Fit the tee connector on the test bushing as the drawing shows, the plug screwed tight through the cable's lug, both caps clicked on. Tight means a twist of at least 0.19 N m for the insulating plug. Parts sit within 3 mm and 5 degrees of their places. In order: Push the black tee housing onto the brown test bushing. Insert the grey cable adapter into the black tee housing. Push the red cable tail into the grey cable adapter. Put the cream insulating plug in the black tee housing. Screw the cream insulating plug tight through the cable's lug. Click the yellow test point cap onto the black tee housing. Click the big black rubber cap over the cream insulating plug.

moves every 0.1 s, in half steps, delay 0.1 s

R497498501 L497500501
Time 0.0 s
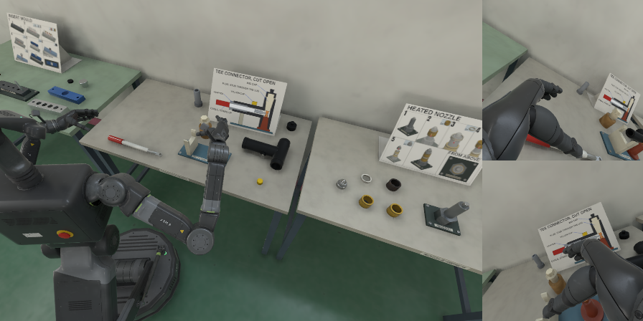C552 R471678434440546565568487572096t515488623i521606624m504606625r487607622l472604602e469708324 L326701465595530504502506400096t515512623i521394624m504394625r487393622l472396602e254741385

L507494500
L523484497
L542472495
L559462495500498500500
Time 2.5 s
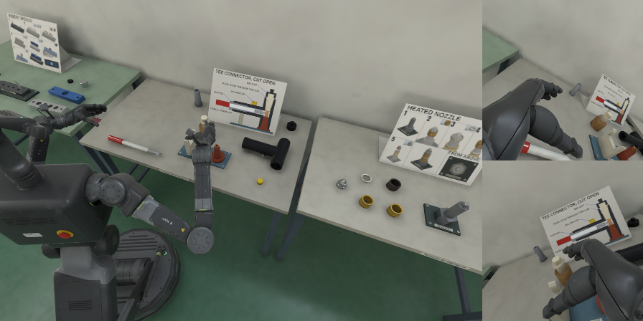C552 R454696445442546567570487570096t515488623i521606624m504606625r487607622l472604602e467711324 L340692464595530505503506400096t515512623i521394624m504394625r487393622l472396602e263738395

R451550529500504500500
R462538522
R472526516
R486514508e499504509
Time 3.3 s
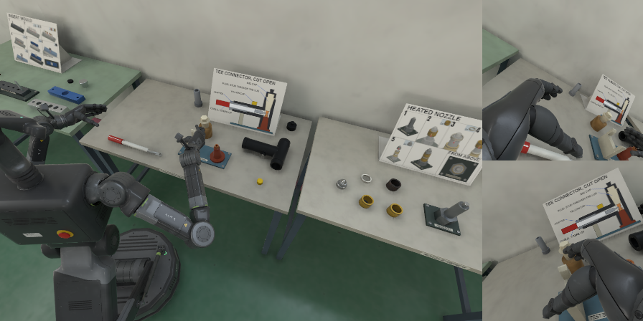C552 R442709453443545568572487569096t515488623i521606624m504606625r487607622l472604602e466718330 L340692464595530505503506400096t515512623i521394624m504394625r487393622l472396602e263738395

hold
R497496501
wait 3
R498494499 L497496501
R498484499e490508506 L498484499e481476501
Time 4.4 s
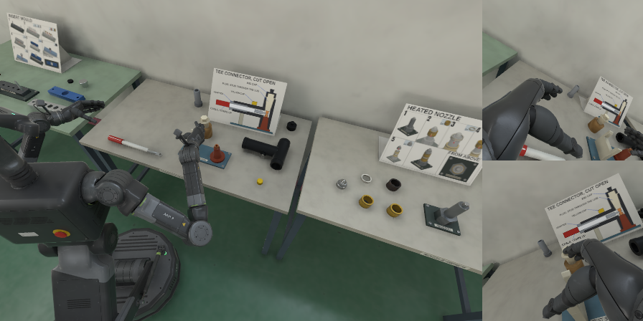C552 R442702452443545568572487568096t515488623i521606624m504606625r487607622l472604602e463718332 L340685464595530505503506400096t515512623i521394624m504394625r487393622l472396602e258730395

R500448500e489476512 L498448499e478432499
R499452502e491472508 L499452502e481438496
R497456501e490472506 L497458501e485442494
R497456501e490470506 L497458501e486444492
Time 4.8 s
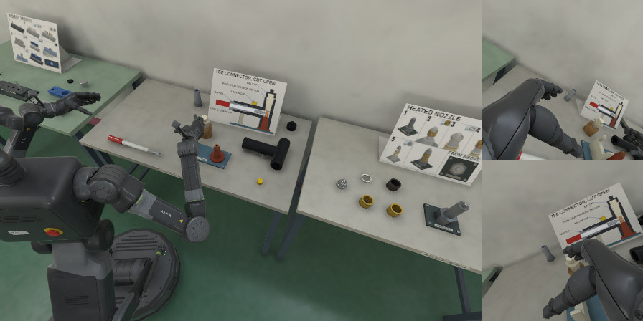C552 R442691452443545568572487569096t515488623i521606624m504606625r487607622l472604602e461713334 L341674464595530505503506400096t515512623i521394624m504394625r487393622l472396602e252715395

R497458501e490470506 L497458501e488444493
R497458501e490470506 L497458501e490446494
R497458501e491470504 L497460501e490446494
R497456501e490468506 L497458501e489444496
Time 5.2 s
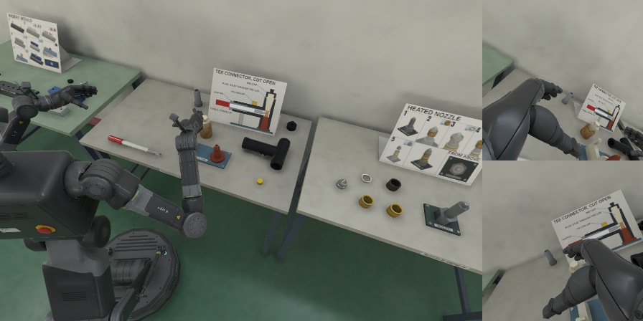C552 R442682453443545568572487569096t515488623i521606624m504606625r487607622l472604602e459707336 L340665464595530505503506400096t515512623i521394624m504394625r487393622l472396602e250702394

R497456501e490468506 L497458501e489444496
R497458501e490468506 L497458501e490446497
R497458501e489470507 L497458501e489444498
R497462501e484474507 L497462501e488446497
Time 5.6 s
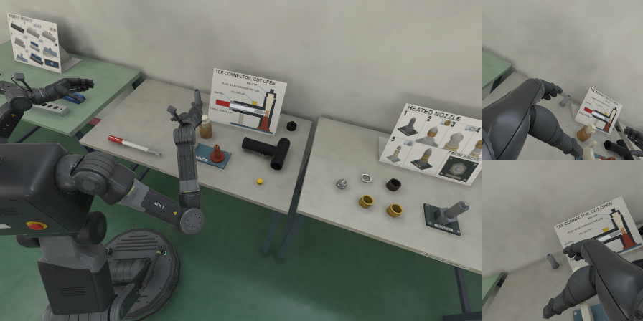C552 R442674453443545568572487569096t515488623i521606624m504606625r487607622l472604602e457700337 L340656464595530505503506400096t515512623i521394624m504394625r487393622l472396602e248691393

R497470501e482476503 L497472501e488452493
R498484499e482488503 L497484501e490466494
Re488500505 Le492484498
hold
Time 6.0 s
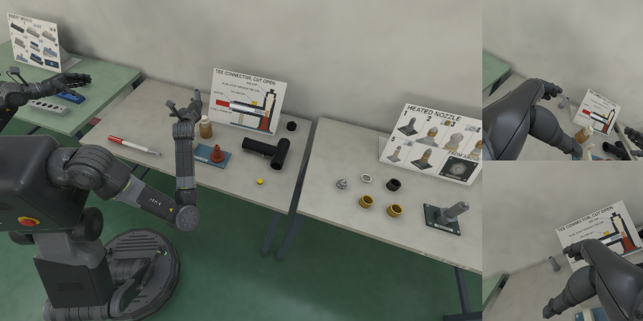C552 R442669453443546568572487569096t515488623i521606624m504606625r487607622l472604602e453695338 L340652464595531505503506400096t515512623i521394624m504394625r487393622l472396602e245681392

hold
hold
hold
B500499498
B502494493
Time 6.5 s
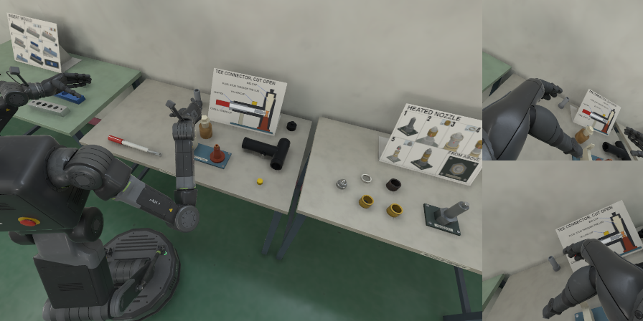C552 R442669453443545568572487568096t515488623i521606624m504606625r487607622l472604602e452696338 L340651464595530505503506400096t515512623i521394624m504394625r487393622l472396602e245680392

B504487485
B506480477
B508474469
R508502502 B509468461
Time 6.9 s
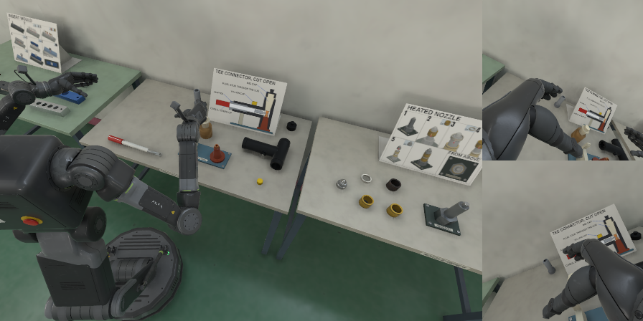C552 R451668450446546571575487565096t515488623i521606624m504606625r487607622l472604602e457696335 L349651465595530501499506400096t515512623i521394624m504394625r487393622l472396602e252680398

B511462454
B512457448
B513452443
B514447437
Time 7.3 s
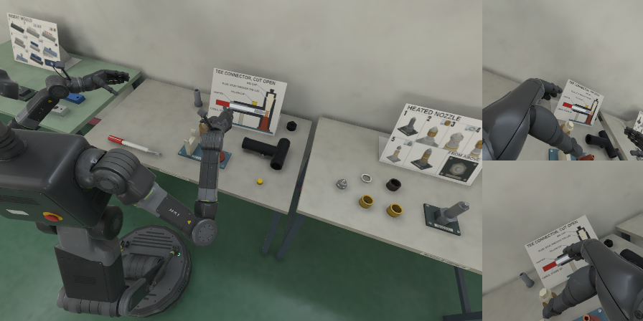C552 R481669440456546577583487555096t515488623i521606624m504606625r487607622l472604602e471696325 L383651469595530488485506401096t515512623i521394624m504394625r487393622l472396602e277680415

B515443432
B515440429
B515438426
B516436424
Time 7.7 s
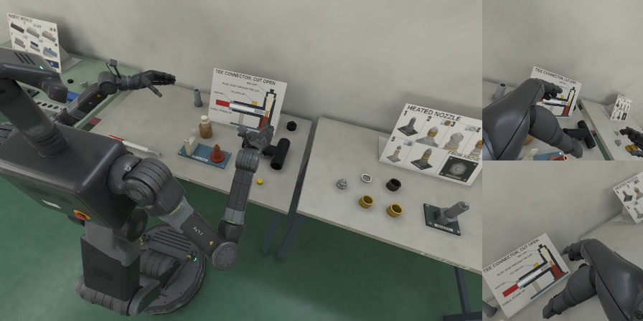C552 R523669417473546585592487537096t515488623i521606624m504606625r487607622l472604602e490696306 L433652465590530469465506406096t515512623i521394624m504394625r487393622l472396602e318680434

B516435423
B516435423
B516436423
R497496498 B516436424
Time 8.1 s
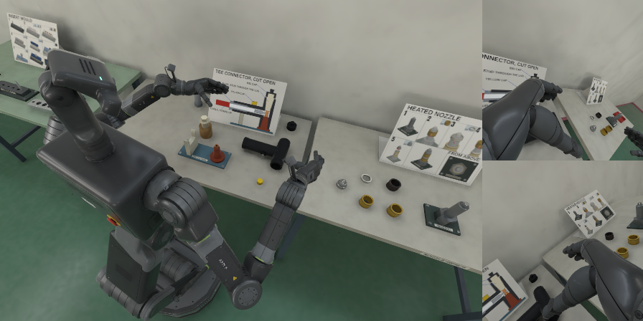C552 R565669380493546589598487514096t515488623i521606624m504606625r487607622l472604602e506696280 L488652448580530449444506417096t515512623i521394624m504394625r487393622l472396602e369680444

B515438426
B515441429
B515444433
B514447437
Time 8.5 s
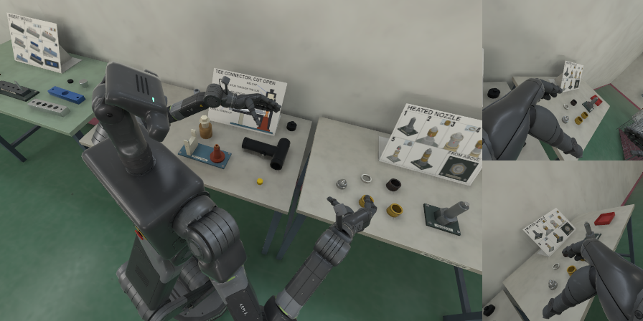C552 R595669336513545588599487492096t515488623i521606624m504606625r487607622l472604602e515696252 L536652419566531432427506432096t515512623i521394624m504394625r487393622l472396602e418680443

B512452443
B511457449
B510464456
B509469463
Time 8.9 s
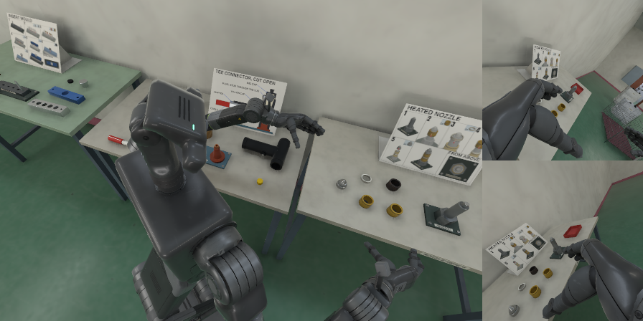C552 R611669297529545584596487474096t515488623i521606624m504606625r487607622l472604602e518696229 L568652390553531421416506446096t515512623i521394624m504394625r487393622l472396602e456680434

B508475470
B506482478
B504488485
B502494493
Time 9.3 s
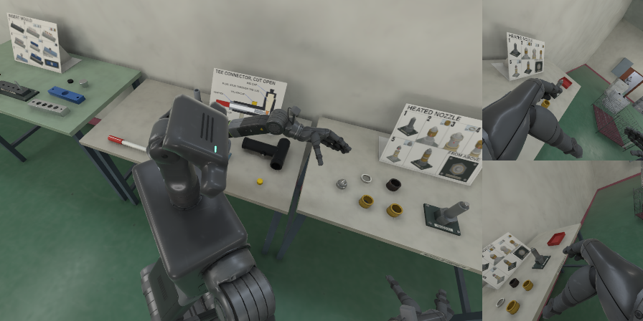C552 R617669275537545581593487465096t515488623i521606624m504606625r487607622l472604602e518696217 L583651372546531416411506454096t515512623i521394624m504394625r487393622l472396602e476680427

hold
hold
hold
hold
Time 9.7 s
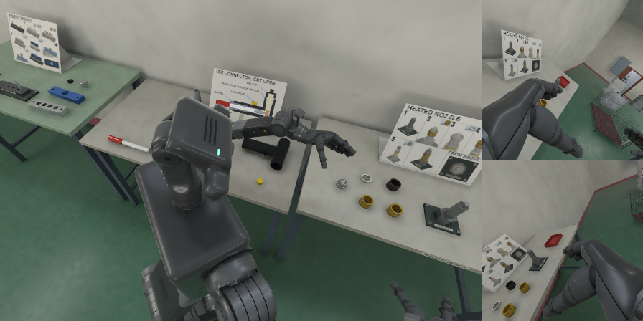C552 R617669273538545581592487464096t515488623i521606624m504606625r487607622l472604602e518696215 L584651370545530416411506455096t515512623i521394624m504394625r487393622l472396602e479680426

hold
hold
hold
hold
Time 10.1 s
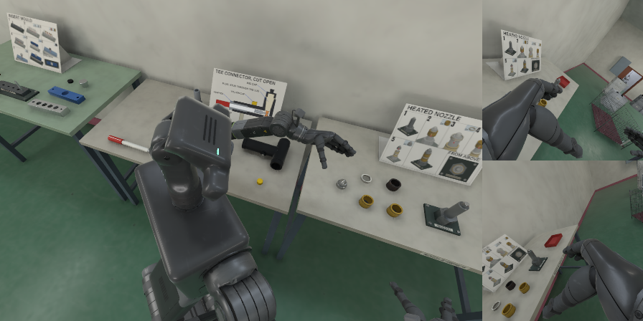C552 R618669273538545581592487464096t515488623i521606624m504606625r487607622l472604602e518696215 L585651370545530416411506455096t515512623i521394624m504394625r487393622l472396602e479680426

hold
hold
Li501500500m501500500r500516501l500505502
Li502500500r500543492l502529507
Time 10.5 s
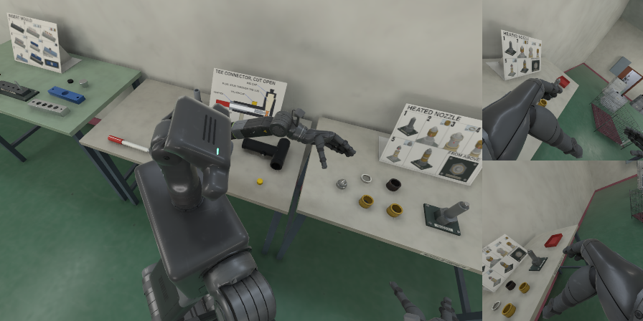C552 R617669273538545581592487464096t515488623i521606624m504606625r487607622l472604602e518696215 L584651370545530416411506455096t515512623i521394624m504394625r487393622l472396602e479680426

Lm502500500r502562465l506558491
Li502500500r503548448l507559463
Ll505533455
Ll501507466
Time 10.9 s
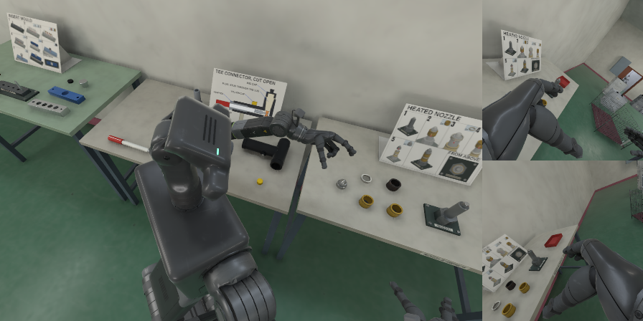C552 R617669273538545581592487464096t515488623i521606624m504606625r487607622l472604602e518696215 L584651370545530416411506455096t515512623i523395624m506394625r490459580l479460583e479680426

Ll500500489
Lt500499500i500504501m500502500r500500495l500500495
L492504507493500500500t500495501i500508501m500505500
L482512515484500500500
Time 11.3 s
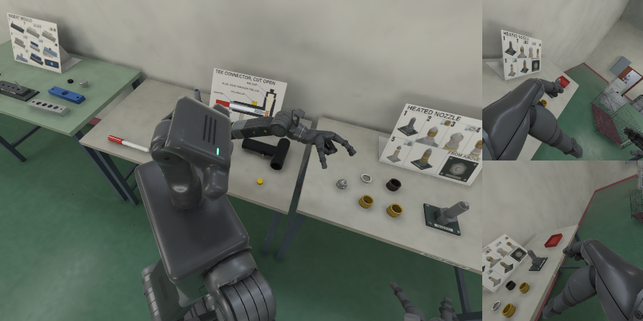C552 R617669273538545581592487464096t515488623i521606624m504606625r487607622l472604602e518696215 L584651370545530416411506455096t515511623i524397625m506395625r490460568l479461561e479680426

L476516518478502501500t500492501i500505500m500505500
L475516520477502500500m500505500
L472520521472502500500t500498501m500501500
L470524524468502500500t500494501i500503500m500503500r500500499l501500499
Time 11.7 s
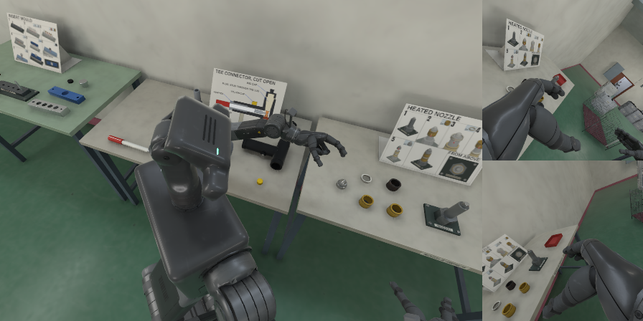C552 R617669273538545581592487464096t515488623i521606624m504606625r487607622l472604602e518696215 L580654373544516412410498456085t515503624i524404625m506401625r490460566l478461560e472684426

L466528527462500501500t500499500i500499500r500499500l501500500
L465530528460500502500i500499500
L464530526461502500500r500500501
L466530527461502500500
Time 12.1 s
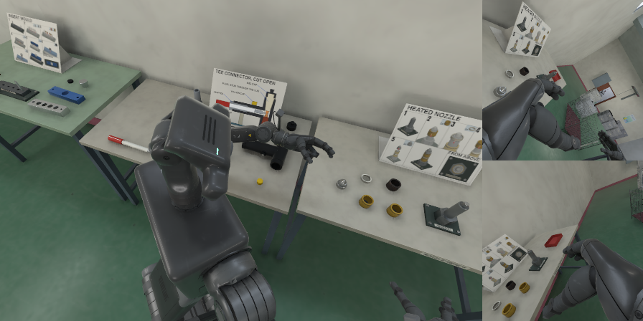C552 R617669273538545581592487464096t515488623i521606624m504606625r487607622l472604602e518696215 L572660378543492410410486458083t515502625i524404625m506403625r490459566l479461559e459688425

L467530525462500501500
L468528523462500501500
L469528521460502502500
L471528522460502502500
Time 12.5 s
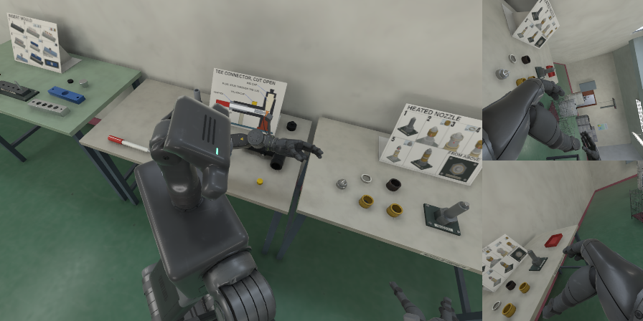C552 R617669273538545581592487464096t515488623i521606624m504606625r487607622l472604602e518696215 L565665383543468416410474464084t515502625i524404625m506403625r490460566l479461560e448695419

L472528521462500501500
L472528521462500501500
L473528519460500502500
L474528517460500502500
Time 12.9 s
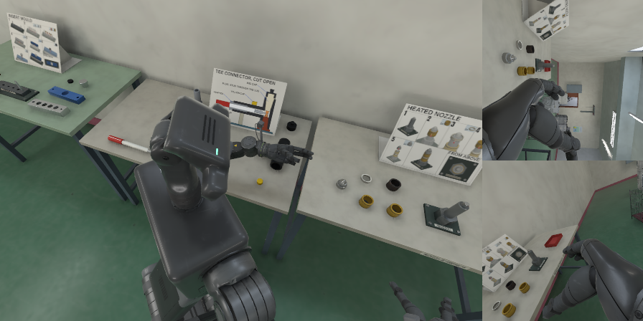C552 R617669273538545581592487464096t515488623i521606624m504606625r487607622l472604602e518696215 L559670388543446428411463474084t515502625i524404625m506403625r490460566l479461560e441703406

L474528517461500503500
L476528518461500503500
L477528519460500502500
L478528517461498503500
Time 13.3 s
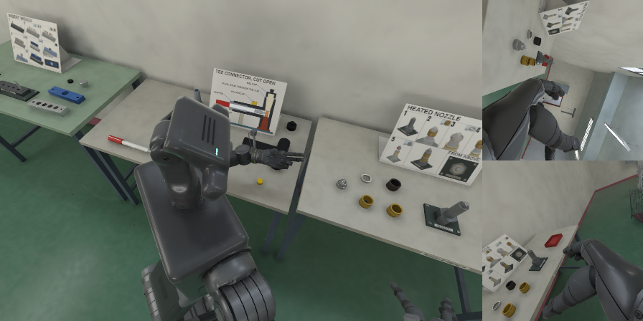C552 R617669273538545581592487464096t515488623i521606624m504606625r487607622l472604602e518696215 L554676392545429446412455485084t515502625i524404625m506403625r490460566l479461560e436708394

L479528516461498503500
L480526514461498503500
L483526513460498505500
L485526514462498506500
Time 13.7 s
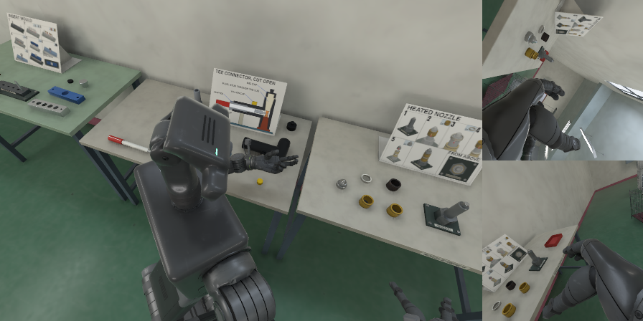C552 R617669273538545581592487464096t515488623i521606624m504606625r487607622l472604602e518696215 L549681396548418469413451498084t515502625i524404625m506403625r490460566l479461560e432711383

L485526514462498506500
L487526514462498506500
L490524510460498505500
L492522509462498506500
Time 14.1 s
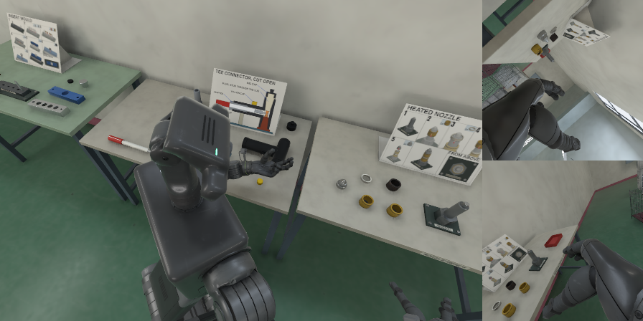C552 R617669273538545581592487464096t515488623i521606624m504606625r487607622l472604602e518696215 L546686400552415494415448511084t515502625i524404625m506403625r490460566l479461560e428711376

L495520509465496508500
L498518508470496508500
L499516506474498506500
L499514506479498504500
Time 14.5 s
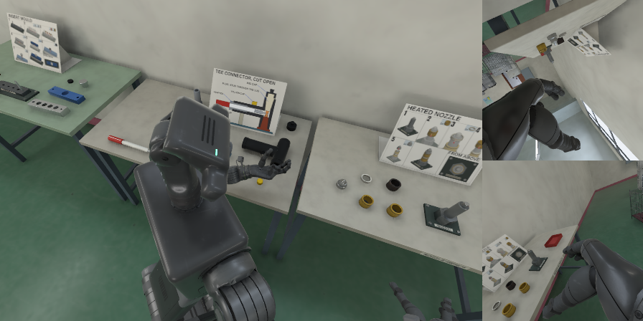C552 R617669272538545581592487464096t515488623i521606624m504606625r487607622l472604602e518696215 L545691402556419516418448522084t515502625i524404625m506403625r490460566l479461560e425711371

L500508504487498502500
L501504505495500501500
hold
hold
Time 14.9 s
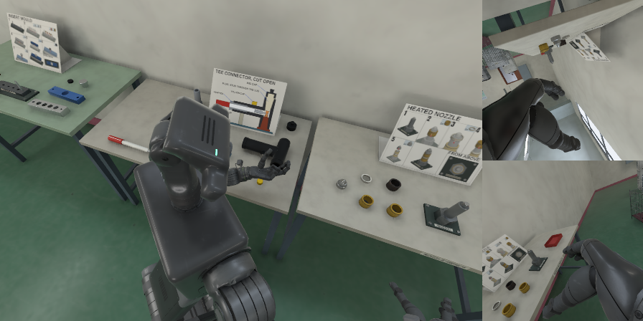C552 R617669272538545581592487464096t515488623i521606624m504606625r487607622l472604602e518696215 L545692402557421523418448526084t515502625i524404625m506403625r490460566l479461560e425711369

L501504503492498502500
L500510504482498503500
L500514507475498504500
L500518507472496505500
